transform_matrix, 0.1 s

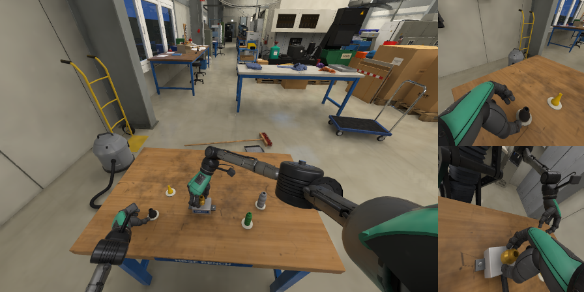R 480 -74 821, 0 1 -100, -54 84 1, 34, tips 15 22 124, 24 71 125, 6 71 125, -10 41 66, -22 39 60. L 479 168 828, 45 -43 -78, -70 -72 0, 43, tips 15 -18 124, 24 -76 125, 7 -76 125, -10 -40 66, -22 -39 60. Camera 100 -26 1417, 75 -25 -61, -30 -95 1
right matrix: -0.842 -0.539 -0.002 0.480 -0.539 0.842 0.008 -0.074 -0.003 0.008 -1.000 0.821; gripper: 0.034; thumb: 0.015 0.022 0.124; index: 0.024 0.071 0.125; middle: 0.006 0.071 0.125; ring: -0.010 0.041 0.066; little: -0.022 0.039 0.060
left matrix: 0.560 -0.696 0.449 0.479 -0.544 -0.718 -0.435 0.168 0.625 -0.001 -0.781 0.828; gripper: 0.043; thumb: 0.015 -0.018 0.124; index: 0.024 -0.076 0.125; middle: 0.007 -0.076 0.125; ring: -0.010 -0.040 0.066; little: -0.022 -0.039 0.060

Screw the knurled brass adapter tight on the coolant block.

right matrix: -0.840 -0.542 -0.004 0.480 -0.542 0.840 -0.001 -0.074 0.004 0.002 -1.000 0.822; ring: -0.010 0.041 0.065; little: -0.021 0.039 0.060
left matrix: 0.560 -0.696 0.449 0.479 -0.544 -0.718 -0.434 0.168 0.625 -0.001 -0.781 0.828; index: 0.024 -0.075 0.125; middle: 0.006 -0.075 0.125; ring: -0.010 -0.041 0.066; little: -0.021 -0.039 0.060
